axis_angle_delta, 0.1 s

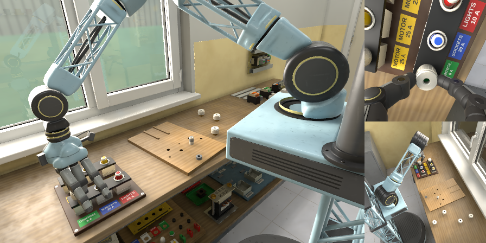R 565 460 93, -1 0 -100, -100 -5 1, 33, tips 0 -26 177, 30 124 158, 0 30 178, -30 124 157. Camera -50 644 544, 60 -69 -41, -77 -64 -5

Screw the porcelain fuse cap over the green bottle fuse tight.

position: -0.1 0.2 -0.1; rotation: -0.01 0.01 -1.00 23.9; gripper: 1.8; thumb: 0.0 -0.1 -0.2; index: 0.0 0.1 -0.1; middle: 0.0 -1.5 -0.5
